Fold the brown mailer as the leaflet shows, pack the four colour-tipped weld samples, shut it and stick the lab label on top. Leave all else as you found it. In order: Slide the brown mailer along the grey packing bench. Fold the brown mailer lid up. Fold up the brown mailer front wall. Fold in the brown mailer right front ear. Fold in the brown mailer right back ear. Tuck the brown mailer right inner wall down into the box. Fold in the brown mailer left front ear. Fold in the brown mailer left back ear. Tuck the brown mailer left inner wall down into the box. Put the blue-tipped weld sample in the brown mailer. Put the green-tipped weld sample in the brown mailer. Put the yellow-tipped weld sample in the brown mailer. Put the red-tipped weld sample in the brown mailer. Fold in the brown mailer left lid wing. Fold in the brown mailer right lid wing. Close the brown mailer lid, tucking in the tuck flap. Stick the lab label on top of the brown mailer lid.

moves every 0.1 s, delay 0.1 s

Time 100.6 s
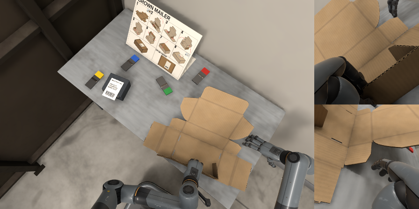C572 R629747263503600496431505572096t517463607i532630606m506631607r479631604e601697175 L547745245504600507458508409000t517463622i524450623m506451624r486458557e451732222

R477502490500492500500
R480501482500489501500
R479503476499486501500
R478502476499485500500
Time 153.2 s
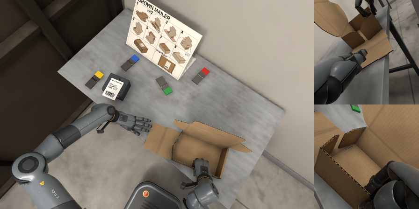C572 R549744245495599489529512595000t517540623i524555624m506552624r487549621e581726150 L467755301516599497403516516028t558397574i533358597m506347601r478356597e398662248

R505489497504502508500m500488493 L497512497500499496500
R506489497505501508500 L499512497
R507490497504500509500 L501513497499500499500
R506491497504500509500 L504512497e504506504
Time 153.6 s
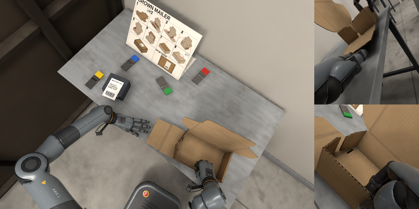C572 R551739244483598496530509595000t517540623i524555624m506552624r487549621e581727144 L466760300520598497403520514028t558397574i533358597m506347601r478356597e398665248

R504495498 L514507492e504502504
L524502488e503500503
L528499485e502500502
Re503498500 L527497487e502498503
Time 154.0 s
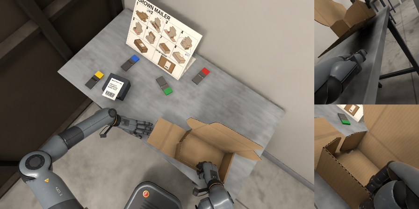C572 R552738244477597499529508595000t517540623i524555624m506552624r487549621e581727142 L473763296520598496403521514028t558397574i533358597m506347601r478356597e400666250

R497505501498500497500 L519492492501502500500
R494509503496500493500 L511486497501503499500
R493511504496500491500 L504490500500502499500
R493511504496500491500 L501494501500502500500
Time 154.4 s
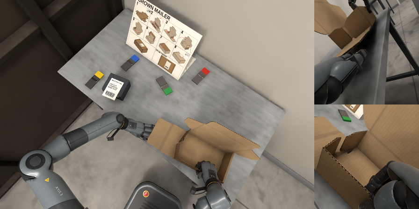C572 R551740244484599495530510595000t517540623i524555624m506552624r487548621e582726147 L480759292521598497404521517028t558397574i533358597m506347601r478356597e400664250

R495511503495500492500 L505485501500504501500
R496510502496500493500 L510472501500508502500
R498509501498500495500 L515466501500510503500
R499509499498500498500 L519467500501510503500i500499499
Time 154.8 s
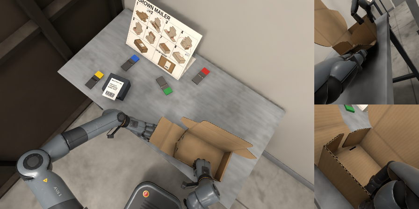C572 R549744246495599490531511594000t517540623i524555624m506552624r487548621e581726151 L483751293518598495405519525027t558397574i533358597m506349603r478356597e401661251

R500508500i498479489r500498499 L523470499501511502500
R500508499 L526473498501511502500m500497497
R500509499 L529477496501510502500m500497496e515499513
L532480493501509502500m500497496e516499513
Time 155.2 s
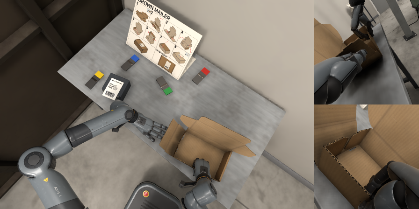C572 R549745246496599490532511594000t517540623i524555624m506552623r487548621e581726152 L493738292513599495410514540028t558397574i533357596m506348603r478356597e406660255

L533484490501506503500e515501512
Rm500490495r500496498 L531489488e513500510
L519495492500501501500e508500506
L506498498
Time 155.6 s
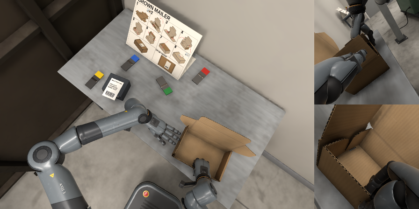C572 R549745246496599490531511594000t517540623i524555624m506552623r487548620e581726152 L505732287509599495413511547029t558397574i533357596m506347601r478356597e411660259

Lm500499499
hold
Lm500499500
Lt502501501i500502502m500501502
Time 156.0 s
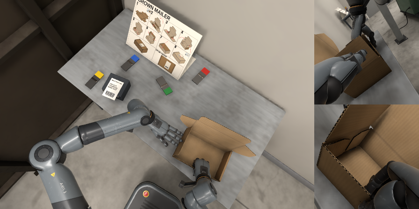C572 R549745246496599490531511594000t517540623i524555624m506552623r487548620e581725151 L506732287509599495413511548029t558397574i533357596m506346600r478356597e411660259

Lt517517510i499509509m500506506r500501501
Lt522545528i498519518m500518515r501509509
Lt503573543i497527521m500529518r502518515
Lt461588540i497526517m500535516r503525518
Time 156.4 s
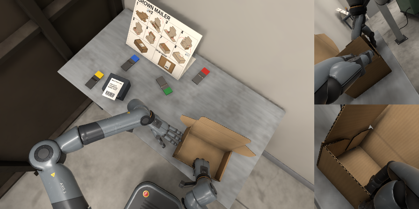C572 R549745246496599490531511594000t517540623i524555624m506552623r487548620e581725151 L506732287509599495413511548043t578425592i532370610m506359612r479362603e411660259

Lt445572522i498519510m500523508r503527515
Lt456543504m500516503r502520509
Lt479521497m500508501r501511504
Lt488509497m500506500r500503501
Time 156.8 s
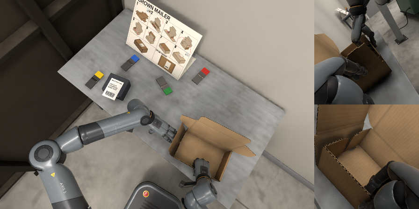C572 R549745246496599490531511594000t517540623i524555624m506552623r487548620e581725151 L506732287509599495413511548096t526507624i529394623m506391624r482392621e411660259

hold
Lm500502500
Lm500500501
Lm500499501
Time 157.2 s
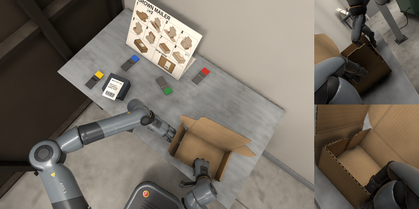C572 R549745246496599490531511594000t517540623i524555624m506552623r487548620e581725151 L506732287509599495413511548096t517513622i529394623m506395625r482393622e411660259

L501501500
Lm500499500
Lm500499500
Lm500498499
hold
hold
Lm500499500
Lm500499500
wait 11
R500508499 L506499500499500498500t500488502i500504501m500505500r500505499
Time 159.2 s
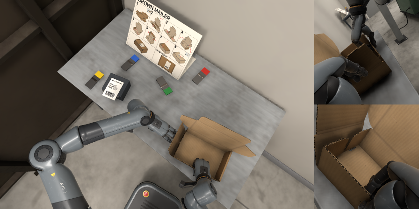C572 R549745246496599490531511594000t517540623i524555624m506552623r487548620e581725151 L506732287509599495413511548096t517513622i529394623m506393625r482393622e411660259

R501508500 L512497498497500495500t500483502i499510501m500511500r501510499
R501508501 L514497497497500494500t500484501i499511501m500512500r501511500
R501508502 L515497497497500494500t500488500i499512500m500512500r501512500
R501508501499501500500 L519491494t500494500i499511500m500512500r501512500
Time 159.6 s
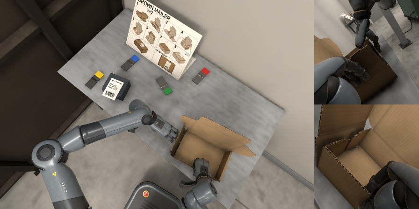C572 R549745246496599489531511594000t517540623i524554624m506551623r487548620e581725152 L511731285517598491414519547071t517494624i528407625m506407625r483406621e413662260

R501508501 L522485491t500493500i499511500m500512500r501511500
L521489490499501499500t500491500i500501500m500501500r500505500
L519496491t501479498i500506500m500501500r500502500
L518501493t502467493i499515499m500505499r500502500
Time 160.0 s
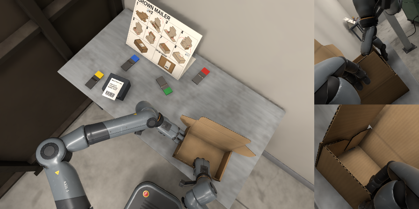C572 R550745246496599489532511594000t517540623i524554624m506551623r487548620e581725152 L520726281519598489415521547050t517482623i527415625m506415625r484416621e416662262

L517503493500500499500t503467490i498520497m500510498r500503500
L517506493t499517502i500498500m500502500e509501505
L516508492499500499500i501490501m500497501
L515509493m500494502
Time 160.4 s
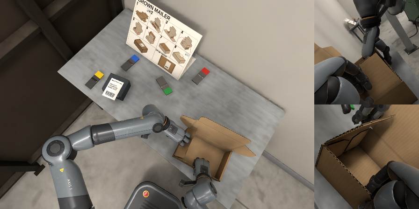C572 R550745246496599489532511594000t517540623i524554624m506551623r487548620e581726152 L527728277520597489415523547038t517477623i526423625m506423624r484419621e420664264

L515511494m500494501
L514513494500500499500i500496500m500496501
L512514495i500495500m500496501
L507510498i500495500
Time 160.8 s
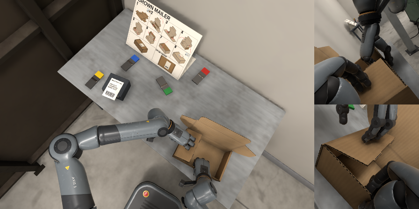C572 R550745246496599489532511594000t517540623i524554624m506551623r487548620e581726152 L532732274521597489415524547052t517487624i527420624m506419625r484419621e423667265

L503505501
Li500501500
Lm500498500
L501502501499500500500
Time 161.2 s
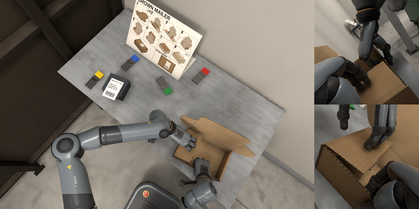C572 R550745246496599489532511594000t517540623i524554624m506551623r487548620e581726152 L533733274521597489415524547053t517488624i527419625m506418625r484419621e424668265

L502503500500500501500
L505505499501500503500
L507507497502500504500m500499500
L506510498502500504500
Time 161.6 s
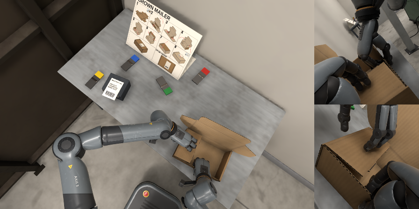C572 R550745246496599489532511594000t517540623i524554624m506551623r487548620e581726152 L534734273518598490414521547053t517488624i527419625m506418624r484419621e425667266

L504512499502500504500
L503513500502500504500
L503512500502500504500
L503512500502500505500m500500501
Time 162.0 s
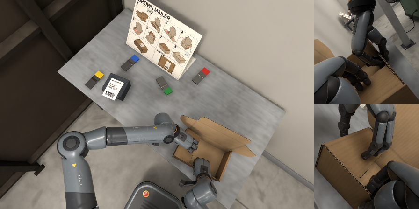C572 R550745246496599489532511594000t517540623i524554624m506551623r487548620e581726152 L535739272513599493414515548053t517488624i527419625m506418624r484419621e428668267

L503512501502500505500e508498503
L502512501503500504500e508496503
L501512501503499504500m500501500
L500511502502500505500m500502500
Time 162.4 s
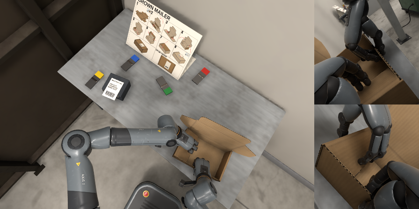C572 R550745246496599489532511594000t517540623i524554624m506551623r487548620e581726153 L535743272507600497413507548053t517488624i527419624m506417625r484419621e432667268

L500510502501500504500t500499500
L500506502501500502500m500502500
hold
hold
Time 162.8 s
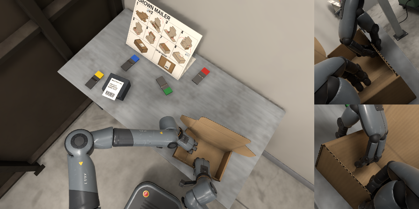C572 R550745246496599489532511594000t517540623i524554624m506551623r487548620e581726153 L535746272503600498413504548052t517487624i527419624m506418625r484419621e433667269

L499509502501500502500t500496500r500505500
L499516502502500503500t500495500m500501500
Rt506537479i498480490m500489494 L498515502501500503500r500505500
L498509503t500496500r500501500
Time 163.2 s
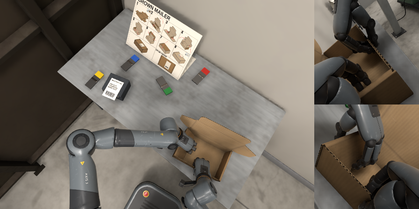C572 R550745246496599489532511594000t517540623i524554624m506551623r487548620e581726153 L534750272500600500413500548048t517484624i527419624m506419625r485423621e434669269

L497506503t500494499i500504500m500502499r500501500
L497504503i500505500m500503499
L497503503t500495500m500504500
L498502503t501497500i500504500
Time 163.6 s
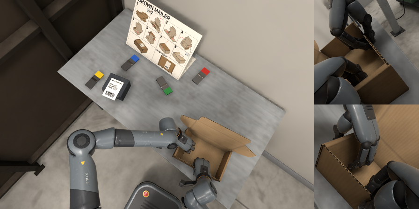C572 R550745246496599489532511594000t517540623i524554624m506551623r487548620e581726153 L533751273500600500413500548040t517478623i526422625m506421624r485423621e434669269

L498501503t500497500i500504500m500503500r500501500
L497500503t500497499i500505499m500504499
L497500503r500501500
L497500503t500498500i500504500m500503500
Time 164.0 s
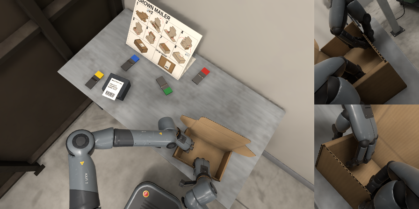C572 R550745246496599489532511594000t517540623i524554624m506551623r487548620e581726153 L532751274500600500412500548033t517474623i526425624m506424624r485424621e433669268

L498500503t500498500i500504500r500501500
L499500502t500497500i500504500m500503500r500501500
L499500502t500495499i500506499m500504499r500501500
Lt501495499i499506499m500504499r500502500
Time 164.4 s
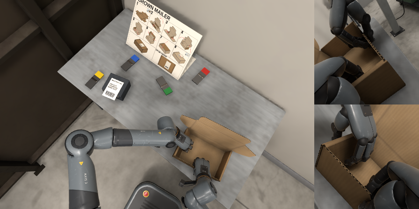C572 R550745247496599489532511594000t517540623i524554624m506551623r487548620e581726153 L531751274500600500413500548029t517471622i526426625m506426625r485425621e432669268

R500501501500500500500 L500501501t501494499i499507499m500505499
Lt501495499i499508499m500505499r500502500
Lt500493498i499508499m500505499r500502500
Lt500491498i499508499m500505499r500502500
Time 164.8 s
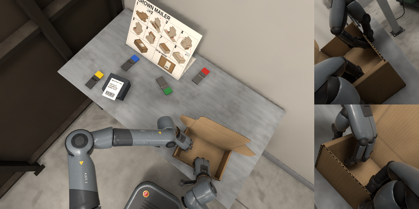C572 R549745247496599490532511594000t517540623i524555624m506552624r487548621e581726153 L531751274500600500412500548025t517470622i526428625m506428624r485428621e432669268

Lt501490497i499509498r500502500
Lt501489497m500505499r500502499
Lt501488497i499509498m500505499r500503499
L499500500t501487496i499510498
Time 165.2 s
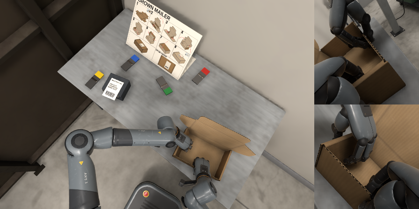C572 R549745247496599490532511594000t517540623i524555624m506552624r487548621e581726153 L531751274500600500412500548024t517469622i526429624m506429624r485430620e432669268

L498499501t502485496m500506499r500501500
L498500501t502484495i499511497r500501500
L497500502t502484495i499512497m500507498r500502500
L497500502t502483494i499514497m500508498
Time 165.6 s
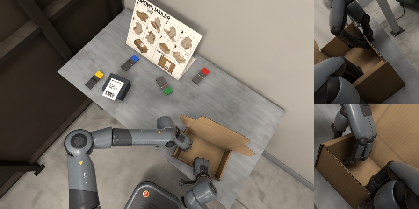C572 R549745247496599490532511594000t517540623i524555624m506552624r487548621e581726153 L531751274500600500413500548022t517468622i526429624m506429625r485430621e432669268

hold
L498500502t502482493i499515496m500509497r500503499
Lt502481493i499514496r500503499
hold
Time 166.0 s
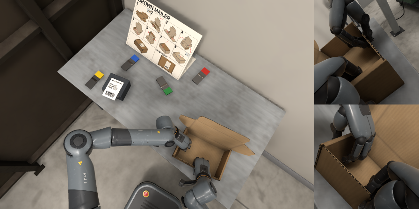C572 R549745247496599490532511594000t517540623i524555624m506552624r487549621e581726153 L530751275500600500412500548016t517464621i525433624m506432624r486432620e431669268

Lt502481493i499514496m500507498r500502500
R501501499 Lt503481492i499514496m500507498r500502500
Lt503480492i499514496m500508498
Lt503480491i499514495m500507498r500502500
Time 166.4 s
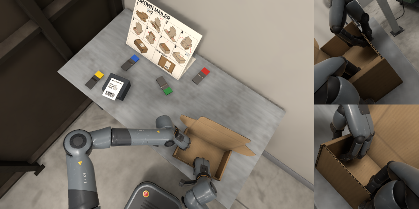C572 R550745247497599490532511594000t517540623i524555624m506552624r487548621e581726153 L530751275500600500412500548007t517460620i525438623m506437623r486434620e431669268

Lt504480491i499513496m500506499r500502500
Lt504479491i499513496m500506499r500502500
Lt504478490i499514495m500507498r500502500
Lt504476488i499516494m500508497r500502500
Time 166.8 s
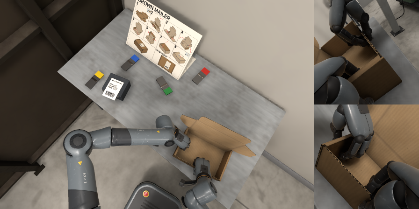C572 R550745247497599490532511594000t517540623i524555624m506552624r487548621e581726153 L530751275500600500412500548004t516459621i525439623m506438624r486437620e431669268

Lt505475488i499517494m500509497r500503500
L501500499t505474487
L501501499t505473486i499518493m500509497r500503499
Lt506471484m500510496r500503499
hold
Lt506469483i498519492r500503499
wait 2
Rt504525489i499486494m500492496r500497499 L501502499
Rt501506498i500497499m500498499r500499500 L501503499
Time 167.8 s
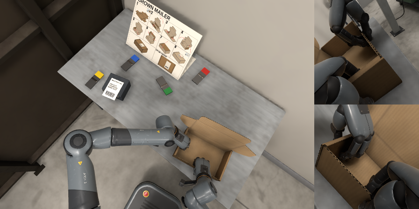C572 R550745247497599490532511594000t517540623i524555624m506552624r487548621e581726153 L530751275500600500412500548003t516459621i525440624m506439624r486438620e431669268

R500500500t500499500i500501500m500501500r500501500 L500505499
R500499500t500499500i500501500m500502500r500502500
Rt500499500i500502500m500502500r500502500 L500505499
R500496501t500498500i500502500m500502500r500503500
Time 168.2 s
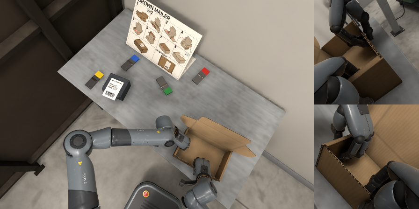C572 R550744247496599489532511594001t517538623i524557624m506554624r487550621e581726153 L530751275500600500412500548003t516459621i525440624m506439624r486438620e431669268

R500484500t500493500i501507500m500508500r499508500
R500472500t500488500i501513500m500513500r498518500
R498471501503501499500t500484500i502516500m500515500r498522500
R495476500506502497500t500483500i502517500m500516500r498521500
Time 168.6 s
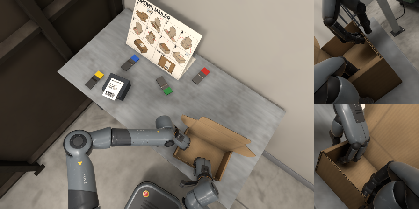C572 R549736247496599490532510594021t517529623i525567624m506564624r486563621e581725156 L530751275500600500412500548003t516459621i525440624m506439624r486438620e431669268

R492484499511503496500t500487500m500514500r499514500
R489490500515504495500t500492500
R487493499516504494500
R486495499516505494500
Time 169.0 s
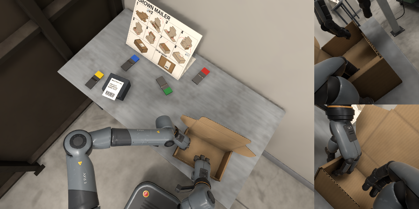C572 R545730247504600508537491592050t517514623i527581624m506580624r484581621e581726154 L530751275500600500412500548003t516459621i525440624m506439624r486438620e431669268

R485496500516505494500 Lt507469483r500504499
R483497502516504494500e498501500
R479501506514503494500
R475505511511503495500
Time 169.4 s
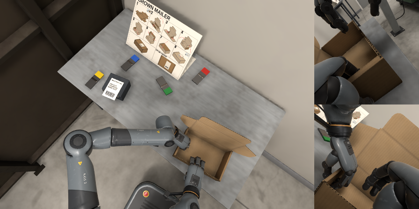C572 R538727248515594531541466585052t517513623i527581624m506581624r484581621e579727154 L530751275500600500413500548003t516459621i525440624m506439624r486439620e431669268

R471507513509503496500
R471508513508503497500
R478510511506502497500e487501514
R485511508504501498500
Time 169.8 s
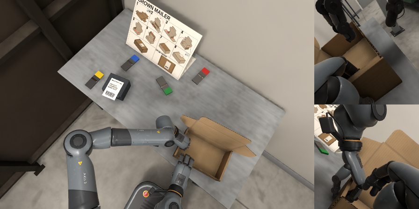C572 R526730254523588542542452577052t517513623i527581624m506581624r484581621e571729161 L530751275501600500413500549003t516459621i525440624m506439624r486439620e431669268

R493508504
R498503501501500500500
hold
hold
